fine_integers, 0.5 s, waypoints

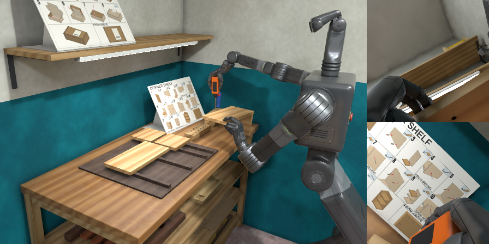R 661 -489 240, 0 -1 -100, 100 1 0, 36, tips 9 20 123, 21 70 126, 5 72 126, -13 70 121, -28 67 109. L 455 -169 147, 95 -22 20, 20 -4 -98, 11, tips 14 -35 123, 24 -62 124, 4 -60 125, -10 -43 56, -22 -42 51. Base. Camera -77 1287 689, 45 -83 -34, -88 -48 3
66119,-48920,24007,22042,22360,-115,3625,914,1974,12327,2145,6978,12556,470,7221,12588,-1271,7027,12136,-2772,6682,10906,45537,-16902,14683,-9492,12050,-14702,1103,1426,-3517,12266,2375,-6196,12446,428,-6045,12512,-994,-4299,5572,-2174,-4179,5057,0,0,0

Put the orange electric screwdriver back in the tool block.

66106,-48059,22991,22764,21456,518,2127,914,4474,11727,2021,5507,12134,385,6174,12247,-1225,6598,12046,-2763,6711,10904,45555,-16922,14669,-9529,12030,-14739,39,1875,-5850,11278,2328,-6017,12351,487,-4200,11597,-1006,-4325,5555,-2135,-4180,5054,8,-15,-1
